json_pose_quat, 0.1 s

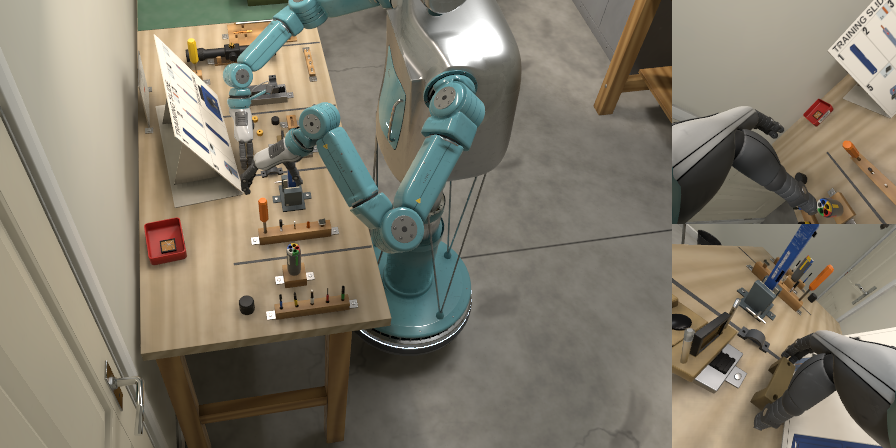R 501 -117 854, 0 0 -100, 11 99 0, 88, tips 15 -5 125, 24 98 125, 6 98 125. L 456 258 1133, 0 0 -100, -100 0 0, 96, tips 15 12 123, 21 -106 124, 4 -106 125. Base. Camera 517 1360 2375, -12 -61 -78, -99 16 2
{"right": {"position": [0.501, -0.117, 0.854], "rotation": [0.001, -0.055, -0.998, 0.002], "gripper": 0.088, "thumb": [0.015, -0.005, 0.125], "index": [0.024, 0.098, 0.125], "middle": [0.006, 0.098, 0.125]}, "left": {"position": [0.456, 0.258, 1.133], "rotation": [0.000, 0.707, -0.707, 0.000], "gripper": 0.096, "thumb": [0.015, 0.012, 0.123], "index": [0.021, -0.106, 0.124], "middle": [0.004, -0.106, 0.125]}, "base": [0.000, 0.000, 0.000]}

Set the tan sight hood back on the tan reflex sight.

{"right": {"position": [0.501, -0.117, 0.855], "gripper": 0.086, "thumb": [0.015, -0.003, 0.125], "index": [0.024, 0.095, 0.125], "middle": [0.006, 0.095, 0.125]}}
